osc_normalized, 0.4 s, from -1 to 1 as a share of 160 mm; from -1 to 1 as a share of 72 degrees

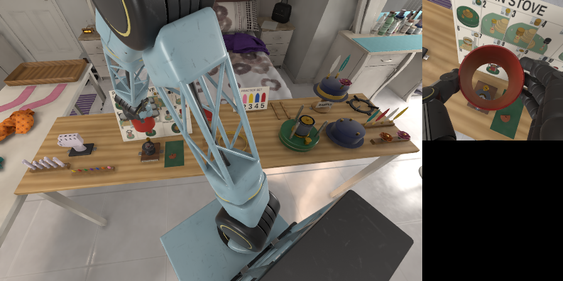R 726 77 258, 63 -10 -77, -14 -99 2, 101, tips 0 -65 176, 30 54 178, 0 59 178, -30 54 178. Base. Camera 1 160 871, 50 -35 -79, -57 -82 0

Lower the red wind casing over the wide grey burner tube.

[-0.327, -0.764, 0.022, -0.002, -0.003, -0.223, -0.12, 0.000, 0.000, 0.000, 0.000, 0.000, 0.000, 0.000, 0.000, 0.000, 0.000, 0.000, 0.000, 0.000, 0.000, 0.000]
